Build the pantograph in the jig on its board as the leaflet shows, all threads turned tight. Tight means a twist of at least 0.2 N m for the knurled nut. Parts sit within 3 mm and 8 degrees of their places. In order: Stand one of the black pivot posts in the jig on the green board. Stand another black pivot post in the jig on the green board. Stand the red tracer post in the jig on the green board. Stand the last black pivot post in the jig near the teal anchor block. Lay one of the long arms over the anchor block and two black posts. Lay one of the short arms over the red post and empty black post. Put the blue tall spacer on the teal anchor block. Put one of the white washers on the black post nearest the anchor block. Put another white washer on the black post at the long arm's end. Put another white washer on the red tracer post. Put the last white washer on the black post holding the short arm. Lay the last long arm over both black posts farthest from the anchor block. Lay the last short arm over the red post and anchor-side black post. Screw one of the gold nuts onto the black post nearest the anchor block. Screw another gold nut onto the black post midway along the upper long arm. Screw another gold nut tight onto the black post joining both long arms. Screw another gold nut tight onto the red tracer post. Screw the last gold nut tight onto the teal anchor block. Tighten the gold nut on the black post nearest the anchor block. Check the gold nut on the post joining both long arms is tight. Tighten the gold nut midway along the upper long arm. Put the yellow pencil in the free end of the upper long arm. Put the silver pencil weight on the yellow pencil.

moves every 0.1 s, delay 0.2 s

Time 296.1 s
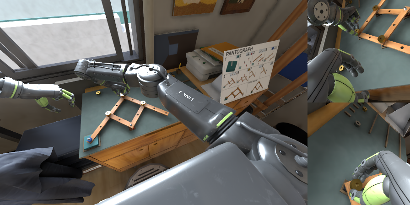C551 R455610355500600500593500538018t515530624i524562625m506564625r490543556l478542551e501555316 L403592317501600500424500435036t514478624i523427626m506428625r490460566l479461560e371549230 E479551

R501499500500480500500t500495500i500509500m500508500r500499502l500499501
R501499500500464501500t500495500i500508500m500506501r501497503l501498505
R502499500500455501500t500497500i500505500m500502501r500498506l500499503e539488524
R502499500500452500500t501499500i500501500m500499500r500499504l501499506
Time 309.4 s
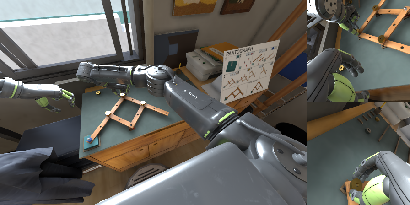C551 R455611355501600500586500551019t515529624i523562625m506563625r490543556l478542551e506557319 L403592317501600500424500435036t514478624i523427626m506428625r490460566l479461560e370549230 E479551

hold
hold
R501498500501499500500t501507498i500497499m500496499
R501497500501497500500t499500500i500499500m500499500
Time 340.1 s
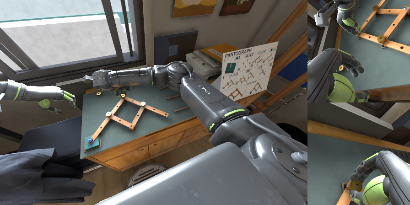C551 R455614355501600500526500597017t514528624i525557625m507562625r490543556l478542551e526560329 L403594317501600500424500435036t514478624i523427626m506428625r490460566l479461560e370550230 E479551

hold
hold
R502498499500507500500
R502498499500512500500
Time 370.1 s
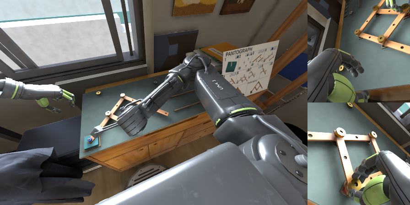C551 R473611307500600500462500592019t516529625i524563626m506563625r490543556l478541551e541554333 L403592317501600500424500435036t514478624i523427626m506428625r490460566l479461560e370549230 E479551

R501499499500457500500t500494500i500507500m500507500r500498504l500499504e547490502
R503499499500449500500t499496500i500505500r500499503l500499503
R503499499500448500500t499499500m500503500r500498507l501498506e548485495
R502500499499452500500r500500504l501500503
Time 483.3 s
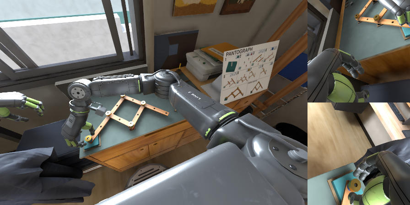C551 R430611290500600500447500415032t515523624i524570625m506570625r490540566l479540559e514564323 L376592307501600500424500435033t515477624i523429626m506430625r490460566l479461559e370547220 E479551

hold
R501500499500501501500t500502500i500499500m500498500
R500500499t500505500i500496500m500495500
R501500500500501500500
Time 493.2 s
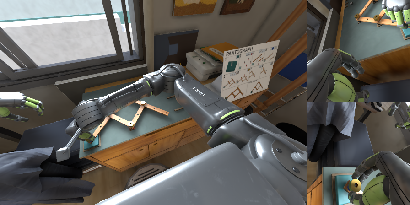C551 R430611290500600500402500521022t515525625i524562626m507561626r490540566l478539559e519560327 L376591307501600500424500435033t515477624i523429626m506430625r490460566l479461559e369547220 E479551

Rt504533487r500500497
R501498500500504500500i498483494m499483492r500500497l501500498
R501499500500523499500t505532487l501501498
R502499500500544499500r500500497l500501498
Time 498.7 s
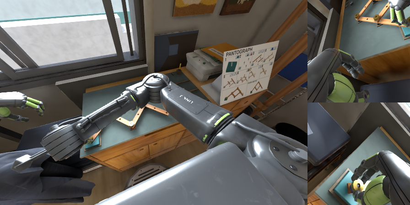C551 R430611290499600500439500579014t509531623i524558624m501561625r491540559l479541553e506563319 L376592307501600500424500435033t515477624i523429626m506430625r490460566l479461559e370547221 E479551

Rt508531487i495484493m499483491r500501499
hold
hold
Rt505518495i497491497m499490496
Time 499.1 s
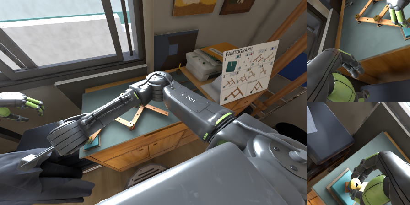C551 R430611290500600499435500576016t514529624i526560625m508560625r490541557l478541551e507563319 L376592307500600500424500435033t515477624i523429626m506430625r490460566l479461559e369547220 E479551

Rt501502500i501499500m501499500
Rt501498500i501502500m501502500
Rt501496500i501504500m501504500
Rt502493500i500509500m501509499r500499502l500499501
Rt502493500i500509500m500510499r500500504l500499503
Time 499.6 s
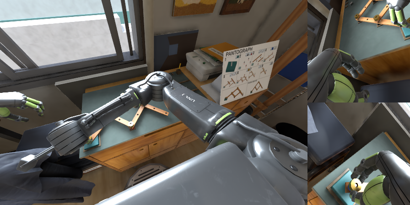C551 R430611290500600499434500575020t513527624i526562625m507562626r490541557l478542551e507563319 L376592307500600500424500435033t515477624i523429626m506430625r490460566l479461559e369547220 E479551

Rt501498500i498506500m500507499r500499503l500499503
Ri498502500m499502500r500500506l501499506
Rm500499500
Rr500500504
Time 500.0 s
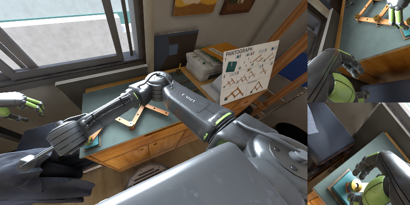C551 R430611290500600499435500576035t515522624i525571625m507572625r490541560l478540554e507563319 L376592307500600500424500435033t515477624i523429626m506430625r490460566l479461559e369547220 E479551

Rr500500502l500500502
Rr500500502
hold
R501495500501499500500
R502485501501498500500
R503481503500493500500e506488506
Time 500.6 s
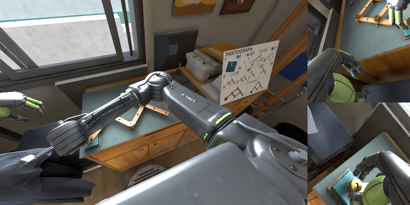C551 R430611290500600499435500576033t515523624i524571625m507571625r490540566l479540559e507563319 L376592307500600500424500435033t515477624i523429626m506430625r490460566l479461559e369547220 E479551

R505486509500483500500e518488513
R507492514500475500500
R509494516500472500500
R509496516500471500500
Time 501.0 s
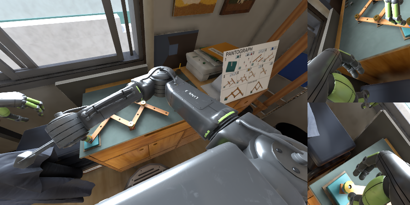C551 R430606292500600500425500566033t515523624i524571625m507571625r490540566l479540559e511559323 L376592307501600500424500435033t515477624i523429626m506430625r490460566l479461559e370547221 E479551

R508497515500470500500
R507497515500470500500
R507497515500471500500
R508497516500471500500
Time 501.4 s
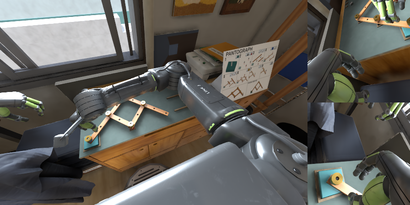C551 R433604299500600500404500528033t515523624i524571625m507571625r490540566l479540559e524558329 L376592307500600500424500435033t515477624i523429626m506430625r490460566l479461559e369547220 E479551

R508498516500470500500
R508498516501470500500
R508498515501471500500
R508499515500470500500
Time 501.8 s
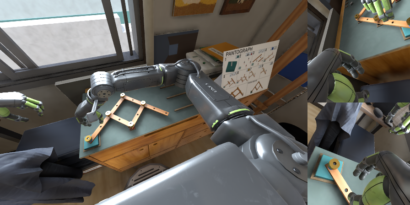C551 R436603306500600500401500485033t515523624i524571625m507571625r490540566l479540559e533558331 L376592307500600500424500435033t515477624i523429626m506430625r490460566l479461559e369547220 E479551

R508500515500470500500
R508499515500470500500
R507499515500470500500
R507500515501470500500
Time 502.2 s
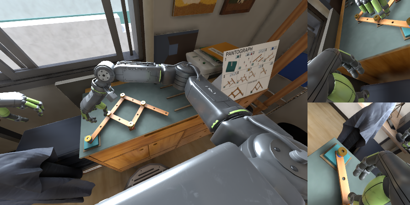C551 R439603313500600500417500444033t515523624i524571625m507571625r490540566l479540559e532562331 L376592306500600500424500435033t515477624i523429626m506430625r490460566l479461559e369547220 E479551

R507500514501471500500
R506501512500475500500e478493492
R505505508500484500500
R504506504501492500500
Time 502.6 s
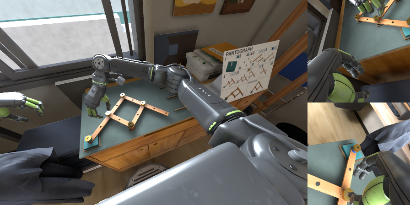C551 R442604320500600500449500414033t515523624i524571625m507571625r490540566l479540559e523563328 L376592306500600500424500435033t515477624i523429626m506430625r490460566l479461559e369547220 E479551

R503503501501497500500
hold
hold
hold
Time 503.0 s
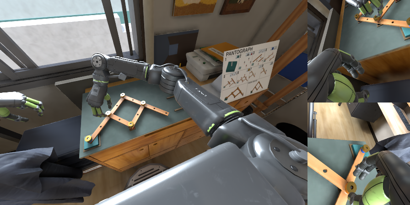C551 R443606322500600500464500407033t515523624i524571625m507571625r490540566l479540559e520562327 L376592306500600500424500435033t515477624i523429626m506430625r490460566l479461559e369547220 E479551

R500504500500500500500
R500510500
R500511500
R501509500
hold
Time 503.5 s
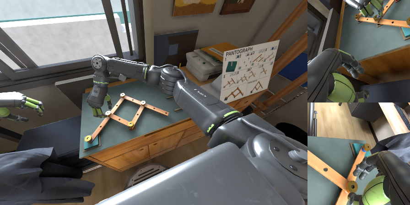C551 R443608322500600500464500407033t515523624i524571625m507571625r490540566l479540559e519563326 L376592306500600500424500435033t515477624i523429626m506430625r490460566l479461559e369547220 E479551

hold
R501499499
hold
R501499499500497500500
R502499499500484500500t500505500i499498500m499498500r500500499e481490493
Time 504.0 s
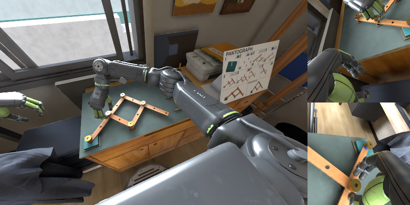C551 R443611322500600500464500407033t515523624i524571625m507571625r490540566l479540559e519564326 L376592306500600500424500435033t515477624i523429626m506430625r490460566l479461559e369547220 E479551

R502499499500471500500t500499500i499500500m499501500r500499500e466480486
R501498500500466500500t500505500i499498500m500498500r500500499
R501498499500469500500t500498500i500501500m500500501r500500501
R502499499500481500500
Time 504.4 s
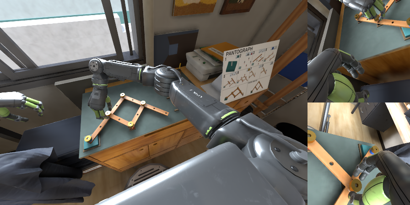C551 R443611322500600500486500401030t515525624i523570625m506570625r490540566l479540559e512560323 L376591306500600500424500435033t515477624i523429626m506430625r490460566l479461559e369547220 E479551

Rm500501500
hold
R502499499
Rt500505500i500496500m500495500
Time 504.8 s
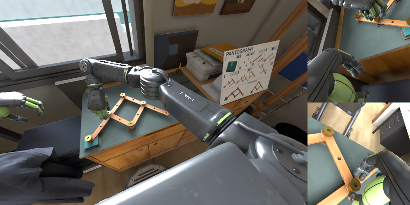C551 R443610323500600500516500401032t515523624i523571625m506570626r490540566l479540559e503558317 L376592306501600500424500435033t515477624i523429626m506430625r490460566l479461559e370547220 E479551

Rm500495500
R502500499i500496500m500495500
R503500499501501500500t500499500i500496500m500495500
Ri500496500m500495500
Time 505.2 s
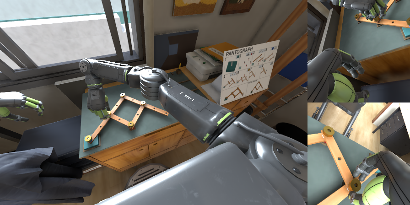C551 R443611322500600500515500401026t515526624i523568625m506567625r490540567l479540559e502558317 L376591306500600500424500435033t515477624i523429626m506430625r490460566l479461559e369547220 E479551

R502499499500501500500i500496500m500495500
R501499499500502500500i500496500m500501500
Ri500496500
R502499500500502500500
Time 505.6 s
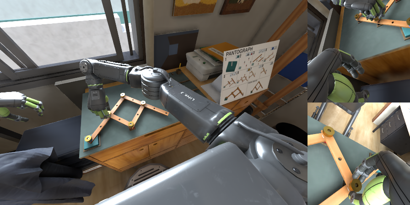C551 R443611322500600500514500401023t515525624i523563625m506563626r490540567l479540559e503558317 L376591306500600500424500435033t515477624i523429626m506430625r490460566l479461559e369547220 E479551

R502499500500507501500t501507499i500497499m500495499r500500499e507497506
R502499499500514501500t501512497i499495498m500492497r500500497l500500497
R502499499500523500500t501510498i499496498m500493498l501500497
R501499499500530500500t501511497i499495498m500493497r500500497
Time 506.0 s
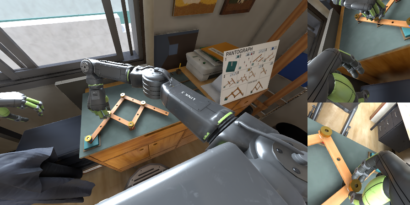C551 R443611322500600500508500400022t515526624i524562626m506563625r490540566l479540559e505558319 L376591307500600500424500435033t515477624i523429626m506430625r490460566l479461559e369547220 E479551

R501499500500533501500t501512497i499494498m499492497r500500497l501501498
R501499500500534501500t502514496m499491497r500500497l500500498e535501516
R501499500500533501500t502516496i499493498m499490496r500500497l500500498
R501499500500533501500t502518495i498492497m500489496r500500497l500500498
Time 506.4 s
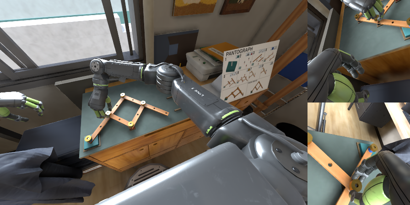C551 R443611322501600501468501405019t515528624i524561625m507562625r490540563l479540556e518560326 L376591306500600500424500435033t515477624i523429626m506430625r490460566l479461559e369547220 E479551

R501499500500533501500l500501498
R501499500500533501500t502517495r500501497l500501498
R501499500500534500500m499489495l500501498e521486505
R501499500500534500500 Le500500501
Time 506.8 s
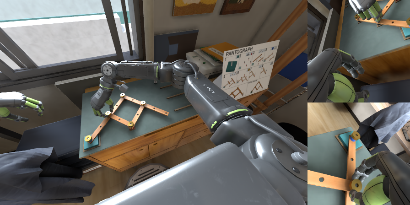C551 R443611322500600501426501432018t515528624i523561625m507562625r490540559l479540553e532559331 L376591306500600500424500435033t515477624i523429626m506430625r490460566l479461559e369547220 E479551

R501499500500534501500t502515496i499493498m499490496r499501499l500501499e511477503
R502499500500533501500t502513496i499494498m499491496
R502498500500533500500t502515496i499493498
R501499500499534500500t501513496i499494498r500501499
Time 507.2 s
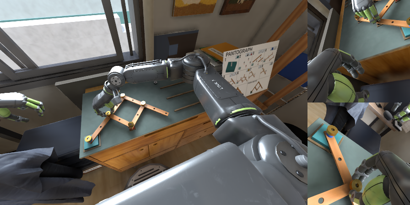C551 R442611322500600501403500477018t515528624i523561625m506562625r490541557l478542551e540552333 L376592306501600500424500435033t515477624i523429626m506430625r490460566l479461559e369548220 E479551

R501499500499534500500t501512497
R501498500500534500500t501511497m500492497r500501499e489495498
R501498500500534500500t501512497
R501499500500534501500t501514496i499493498m500490496
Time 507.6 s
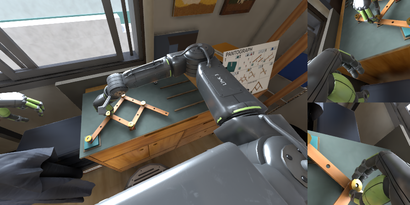C551 R443612322500600500403500526018t515528624i523561625m506562625r490542556l478542551e539546333 L376592306501600500424500435033t515477624i523429626m506430625r490460566l479461559e369548220 E479551

R502499500500534501500t500511497i499495498m500492496e476500494
R502499500500534500500
R501499500500533500500
R502499500500531500500
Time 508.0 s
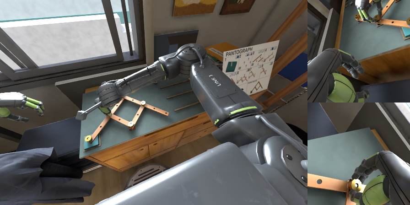C551 R443611322500600500428500570019t515528624i524561625m506562625r490543556l478542551e532545331 L376592306500600500424500435033t515477624i523429626m506430625r490460566l479461559e369547220 E479551

R502498499500520500500
hold
Rt502513497m499491497
Rt502511497i499495499
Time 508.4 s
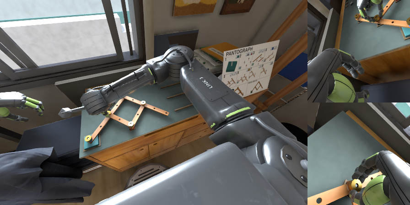C551 R443611323500600500463500593019t514528624i523561625m507562625r490543556l478542551e522546328 L376591307501600500424500435033t515477624i523429626m506430625r490460566l479461559e370547220 E479551

Rt501509498i499496499m499493497
R502498500501498500500t500503500i500498500m500498499
R502498500500497500500t499499500i500501500m501501500
R502498499500497500500t499497500i500503500m501503500
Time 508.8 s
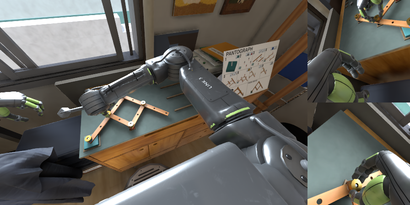C551 R443611322500600500464500593019t515528624i523561625m506562625r490543556l478542551e522546328 L376591306500600500424500435033t515477624i523429626m506430625r490460566l479461559e369547220 E479551

R501498499500493500500t499495500i500505500m500505500
R501499499500477500500e515495505
R501499500500460500500t500499500i500504500m500505500r500499502l500499501
R502499500500452500500i500503500r500499504l500498503
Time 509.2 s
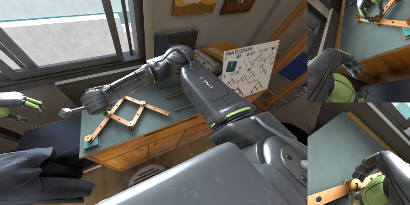C551 R443611322500600500457500590025t514525624i524565625m507566625r490543556l478542551e523546329 L376591307500600500424500435033t515477624i523429626m506430625r490460566l479461559e369547220 E479551

R502500499500452500500t501501500i500503500m500502500l501498506
R501499499500457500500t501500500r500499506l500499504e519492503
R501498499500463500500
R500498499500466501500r500499505l500500502
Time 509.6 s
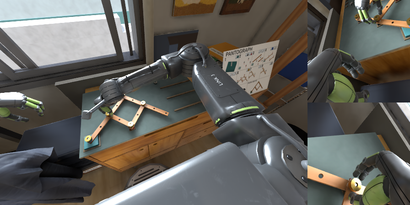C551 R443611322501600500412501547031t514524624i524569625m507570626r490541559l478540554e536545332 L376592306500600500424500435033t515477624i523429626m506430625r490460566l479461559e369548220 E479551

R501499500499468501500r500500502
R501499500500468500500r500500502
R501499499500467500500l501500501e497536500
R501499499500463500500e489547497
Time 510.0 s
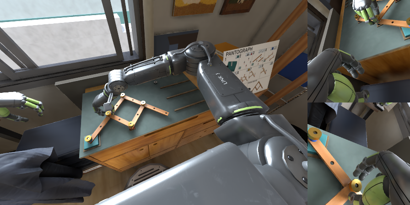C551 R442611322500600500400500496032t515524624i524570625m507570626r490540565l478540558e540545333 L376592306501600500424500435033t515477624i523429626m506430625r490460566l479461559e369547220 E479551

R503500499500458500500l500500501
R502499499500454500500
R501499499500451500500l500499501
R501499499500464500500
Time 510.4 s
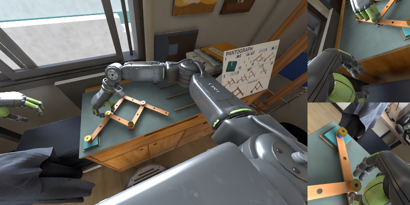C551 R443611322501600500417500445032t515524624i524570625m507570626r490540566l479540559e535560332 L376591306500600500424500435033t515477624i523429626m506430625r490460566l479461559e369547220 E479551

R502499499501485500500
hold
hold
hold
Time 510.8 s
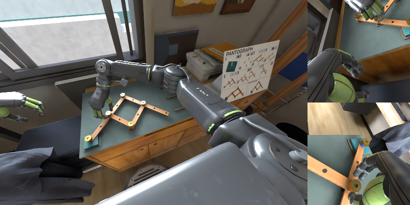C551 R443611322500600500453500411032t515524624i524570625m507570626r490540566l478539559e523562328 L376592306501600500424500435033t515477624i523429626m506430625r490460566l479461559e370547220 E479551

hold
R500499499
R500499500
hold
